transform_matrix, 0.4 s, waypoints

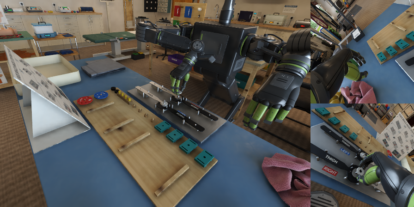R 352 25 72, 3 0 -100, 100 1 3, 23, tips 15 27 125, 24 65 126, 7 65 126, -10 41 59, -22 41 53. L 479 392 180, 0 1 -100, -100 -1 0, 24, tips 15 -27 125, 24 -67 125, 6 -67 125, -10 -40 66, -21 -39 60. Base. Camera 906 456 440, -57 -62 -55, -76 65 4
right matrix: -0.008 1.000 0.029 0.352 1.000 0.008 -0.001 0.025 -0.001 0.029 -1.000 0.072; gripper: 0.023; thumb: 0.015 0.027 0.125; index: 0.024 0.065 0.126; middle: 0.007 0.065 0.126; ring: -0.010 0.041 0.059; little: -0.022 0.041 0.053
left matrix: 0.008 -1.000 -0.001 0.479 -1.000 -0.008 0.008 0.392 -0.008 0.001 -1.000 0.180; gripper: 0.024; thumb: 0.015 -0.027 0.125; index: 0.024 -0.067 0.125; middle: 0.006 -0.067 0.125; ring: -0.010 -0.040 0.066; little: -0.021 -0.039 0.060
base: 0.000 0.000 0.000

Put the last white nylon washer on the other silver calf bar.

right matrix: -0.008 1.000 0.028 0.352 1.000 0.008 -0.007 0.025 -0.007 0.028 -1.000 0.070; gripper: 0.009; thumb: 0.015 0.034 0.123; index: 0.023 0.062 0.125; middle: 0.006 0.063 0.125; ring: -0.010 0.040 0.059; little: -0.021 0.040 0.054
left matrix: 0.008 -1.000 -0.001 0.478 -1.000 -0.008 0.008 0.392 -0.008 0.001 -1.000 0.181; thumb: 0.015 -0.027 0.124; index: 0.024 -0.067 0.126; middle: 0.006 -0.068 0.125; ring: -0.010 -0.041 0.066; little: -0.021 -0.039 0.059
base: 0.001 0.000 0.000
